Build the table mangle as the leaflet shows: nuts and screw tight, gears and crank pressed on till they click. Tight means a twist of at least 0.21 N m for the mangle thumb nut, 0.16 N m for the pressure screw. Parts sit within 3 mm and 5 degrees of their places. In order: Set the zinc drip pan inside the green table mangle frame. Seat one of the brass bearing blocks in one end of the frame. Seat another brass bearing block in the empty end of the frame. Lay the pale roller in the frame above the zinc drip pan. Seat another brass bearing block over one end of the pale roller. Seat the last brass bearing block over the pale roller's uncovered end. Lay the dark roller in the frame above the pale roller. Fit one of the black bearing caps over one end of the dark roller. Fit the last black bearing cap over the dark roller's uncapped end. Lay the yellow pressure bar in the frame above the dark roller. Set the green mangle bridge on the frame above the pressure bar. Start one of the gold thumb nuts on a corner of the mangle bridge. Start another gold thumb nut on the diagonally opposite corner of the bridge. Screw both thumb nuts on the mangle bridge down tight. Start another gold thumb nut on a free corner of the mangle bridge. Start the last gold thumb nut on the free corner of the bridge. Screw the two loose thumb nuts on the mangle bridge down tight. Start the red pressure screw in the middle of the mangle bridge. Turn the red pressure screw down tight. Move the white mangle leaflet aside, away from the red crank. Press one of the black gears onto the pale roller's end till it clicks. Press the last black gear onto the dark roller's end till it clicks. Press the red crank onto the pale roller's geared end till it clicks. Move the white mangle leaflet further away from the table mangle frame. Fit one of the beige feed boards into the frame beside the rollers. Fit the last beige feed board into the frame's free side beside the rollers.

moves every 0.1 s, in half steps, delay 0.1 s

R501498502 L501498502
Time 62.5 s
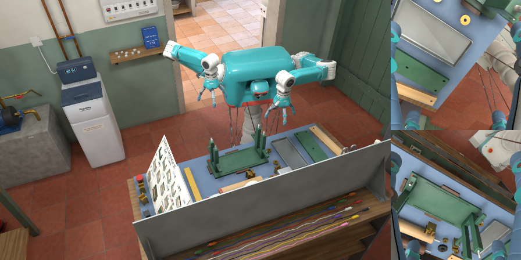C542 R506732575500600499600500509126t500427623i572500623m500572623r428500623e456687628 L590746548500600500400500492126t500573623i573500623m500427623r427500623e652706584

R501494502e504490505 L501492502
R501482502e513466514 L501482502e500488500
R501466504e521444522 L499466503e500476500
R501454504e525432523 L499454503e498466501
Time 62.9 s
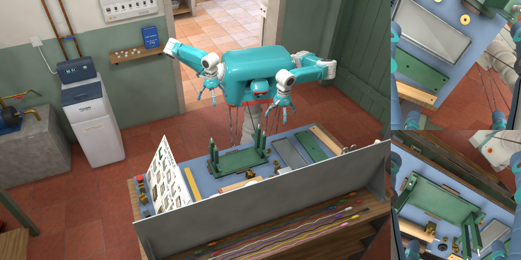C542 R506730575500600500600500509126t500427623i572500623m500572623r428500623e457683630 L590744548500600500400500492126t500573623i573500623m500427623r427500623e652705584

R501446502e527428522 L499446503e496458501
R501444502e526430520 L501444502e497456503
R501452502e520438516 L501452502e498458501
R501458502e517444511 L501458502e500462500
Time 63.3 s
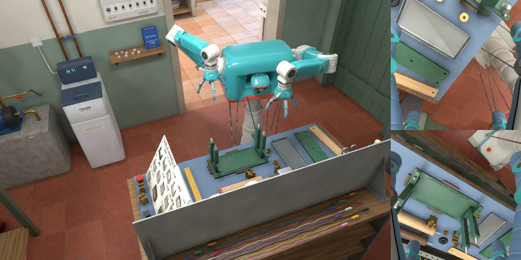C542 R506718576499600499600501509126t500427623i572500623m500572623r428500623e462668635 L590732548500600500400500491126t500573623i573500623m500427623r427500623e651696584

R501458502e516446509 L498458501e500462500
R501456502e517446511 L498456501e498460501
R501456502e513450508 L501456502e500462500
R501458502e508454504 L501458502e502464499
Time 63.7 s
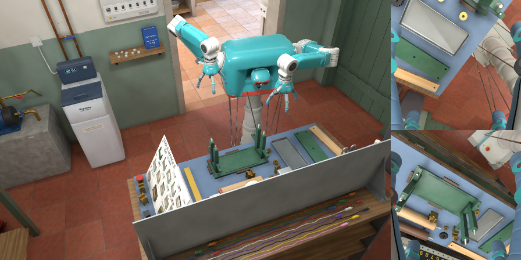C542 R506710575499600499600501509126t500427623i572500623m500572623r428500623e466656637 L590724548500600500400500492126t500573623i573500623m500427623r427500623e651688585

R501460502e502458499 L501460502e502464499
R498468501e499460498 L501468502e504466499
R498480501e497472497 L501480502e503478497
R501492502e497488499
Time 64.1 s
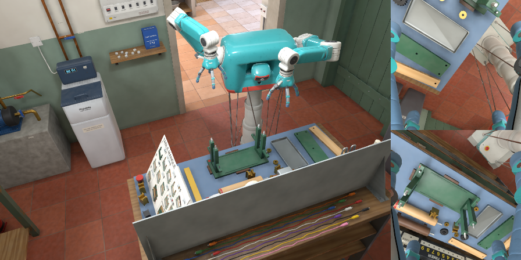C542 R506703575499600499600501509126t500427623i572500623m500572623r428500623e467647638 L590717548500600500400500492126t500573623i573500623m500427623r427500623e651680584

hold
hold
hold
hold
R480516498500486500500e468524488 L521504505500498500500t500499500i499500500m500501500r501500500
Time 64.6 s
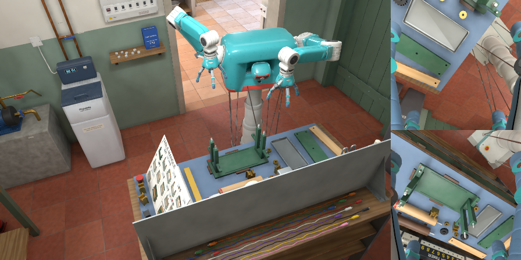C542 R506702575499600499600501509126t500427623i572500623m500572623r428500623e467645637 L590716548500600500400500492126t500573623i573500623m500427623r427500623e651679584

R458536494502470499500e435552478 L544512512500496500500
R433556490502458499500e421572479 L569520516500494500500
R419568488500448500500 L585524519500492500500
R416576489499442498500 L597526523500490500500
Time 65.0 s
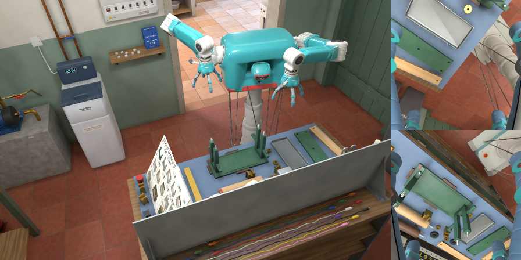C542 R498710574500600500596500528126t500427623i572500623m500572623r428500623e456655634 L599719550500600500401500489126t500572623i572500623m500428623r428500623e661681585

R416578489500442500500 L600526526500490500500
R415576487500442500500 L600528526500490500500
R419572488500446500500 L600530524500490500500
R435556491498456501500 L602530524500492500500
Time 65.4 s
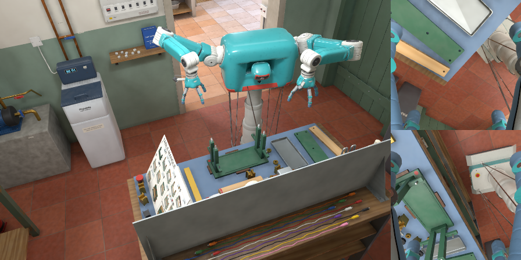C542 R479727571500600501576499565126t500427623i572500623m500572623r428500623e443670634 L620726555500600500402500482126t500572623i572500623m500428623r428500623e682685591

R454538495498468501500 L600528524500492500500
R477518500498482501500 L595526524500492500500
L588526522500492500500
R501498502500500500500 L570520518502492499500
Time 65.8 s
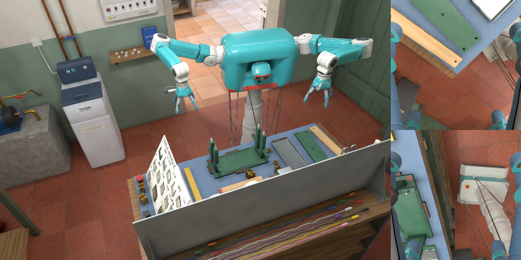C542 R468736569500600500557500582126t500427623i572500623m500572623r428500623e438678635 L642732560500600499403499475126t500572623i572500623m500428623r428500623e700689603

R500496500 L549512513
L525504506499498498500
L507500502
hold
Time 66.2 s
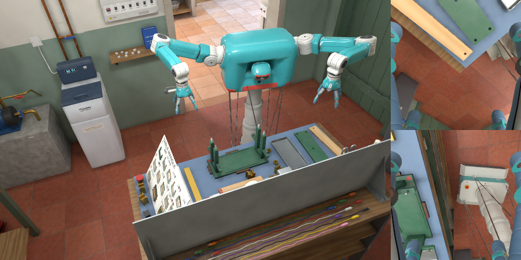C542 R468736569500600500557500582126t500427623i572500623m500572623r428500623e438678635 L653736562500600500404500472126t500572623i572500623m500428623r428500623e707691610

hold
hold
hold
R501496502 L499494503
R501494502
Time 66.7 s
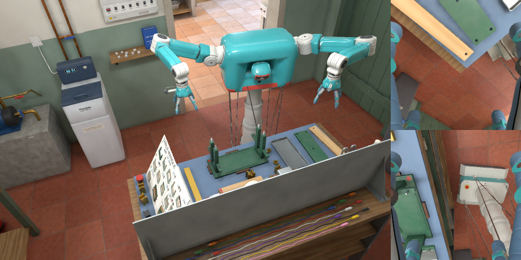C542 R468736569500600500557500582126t500427623i572500623m500572623r428500623e438678635 L653736562500600500404500471126t500572623i572500623m500428623r428500623e707691610

hold
R499496503
R499498503
hold
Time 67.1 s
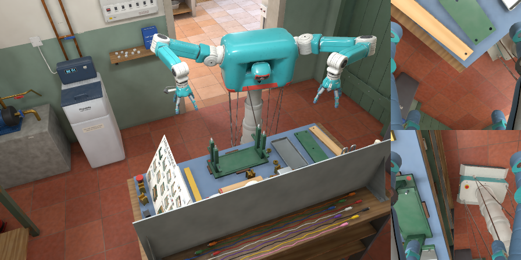C542 R468736569500600500557500582126t500427623i572500623m500572623r428500623e438678635 L653736562500600500404500472126t500572623i572500623m500428623r428500623e707690610

B496500500
B483500500
B470500500
B464500500
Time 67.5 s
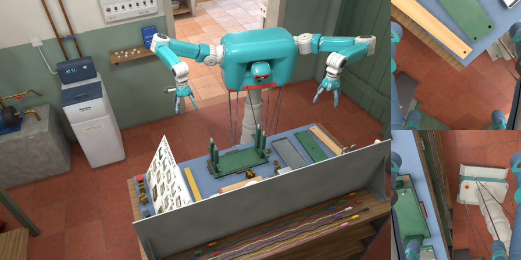C542 R468736573500600501557499582126t500427623i572500623m500572623r428500623e438678639 L653736566500600500404500471126t500572623i572500623m500428623r428500623e707690613

L500492511 B469500500
B483500499
B495500497
B499500491
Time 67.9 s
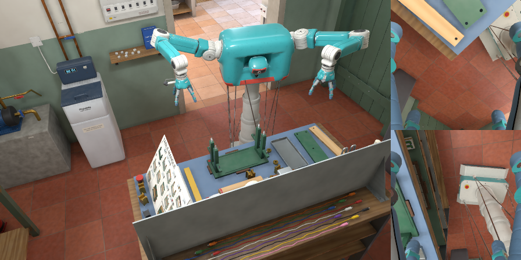C542 R467735586500600500557500582126t500427623i572500623m500572623r428500623e437678650 L651735579500600499404500471126t500572623i572500623m500428623r428500623e706690625

B499500482
B499499475
L499494509 B500499468
R500498500 B500498460
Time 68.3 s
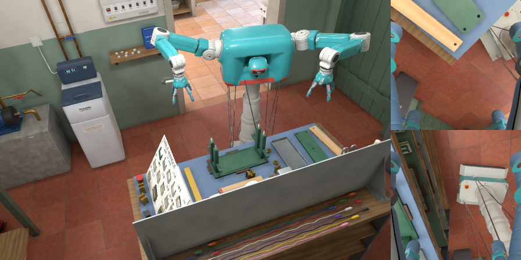C542 R463735591500600500561500579126t500427623i572500623m500572623r428500623e436678657 L647735575500600499403500476126t500572623i572500623m500428623r428500623e704690620

B500498453
R499498503 L498498501 B499497447
B499495443
B499493438
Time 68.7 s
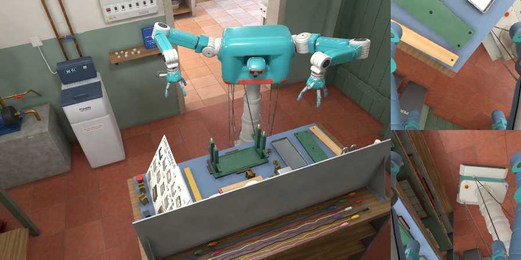C542 R453736608500600500572500570126t500427623i572500623m500572623r428500623e435679676 L633735566500600500400500490126t500572623i572500623m500428623r428500623e697691604

B499492431
L497498499 B499491426
R501496504 B499489422
B500487420
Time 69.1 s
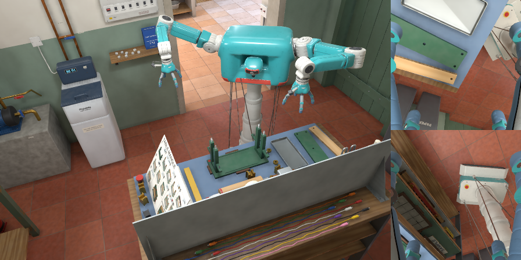C542 R444736634500600500584500554126t500427623i572500623m500572623r428500623e439679703 L611735557500600500401500510126t500572623i572500623m500428623r428500623e682691583

B501485416
B501484415
R500498500 L500498500 B501481418
B501479422
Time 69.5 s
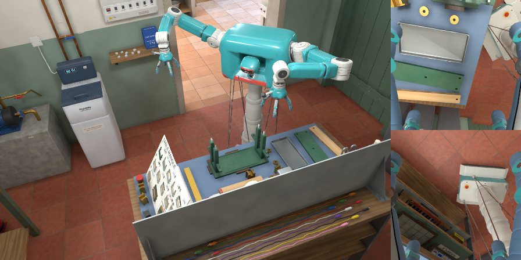C542 R439736668500600500595500531126t500427623i572500623m500572623r428500623e452680736 L581735551500600500406500535126t500572623i572500623m500428623r428500623e657690559

B500476424
B499474425
B499472423
B500469425
